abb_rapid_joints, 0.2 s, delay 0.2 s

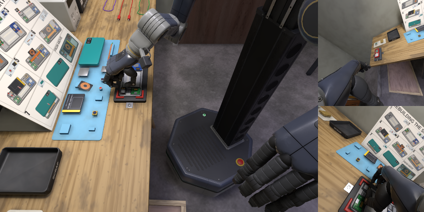R joints 21 18 -59 112 -16 -101 57, 437 -93 883, 2 4 -100, 92 -38 0, 9, tips 18 30 107, 18 64 108, 6 43 74, -10 40 65, -22 39 60. L joints -95 -66 145 125 79 -114 19, 334 359 1116, 0 0 -100, -100 0 0, 96, tips 15 12 123, 21 -106 124, 4 -106 125, -13 -107 122, -28 -104 102. Torso joints 589. Base. Camera 536 389 1420, -26 -53 -81, -89 45 -1
T_ROB_R: MoveAbsJ [21.0,18.2,-58.7,112.2,-15.8,-100.6,57.0], vmax, fine, tool0;
T_ROB_R: g_MoveTo 9.2;
T_ROB_R: Set_thumb [18.0,29.5,106.6];
T_ROB_R: Set_index [17.7,64.3,108.0];
T_ROB_R: Set_middle [6.5,43.1,73.6];
T_ROB_R: Set_ring [-9.8,40.4,65.4];
T_ROB_R: Set_little [-21.6,38.8,59.7];
T_ROB_L: MoveAbsJ [-94.8,-66.4,144.5,124.6,79.4,-113.6,18.6], vmax, fine, tool0;
T_ROB_L: g_MoveTo 96.0;
T_ROB_L: Set_thumb [15.0,12.0,123.1];
T_ROB_L: Set_index [21.1,-105.7,124.2];
T_ROB_L: Set_middle [4.0,-106.2,125.3];
T_ROB_L: Set_ring [-12.6,-106.9,121.5];
T_ROB_L: Set_little [-28.2,-104.4,102.2];
Set_torso [588.6];
Set_base [0.0,0.0,0.0];

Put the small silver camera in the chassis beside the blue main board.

T_ROB_R: MoveAbsJ [21.3,21.1,-56.5,112.5,-13.4,-102.9,55.4], vmax, fine, tool0;
T_ROB_R: g_MoveTo 9.8;
T_ROB_R: Set_index [17.7,64.1,107.9];
T_ROB_R: Set_middle [6.5,43.3,73.3];
T_ROB_R: Set_ring [-9.9,40.3,65.6];
T_ROB_R: Set_little [-21.4,39.2,59.5];
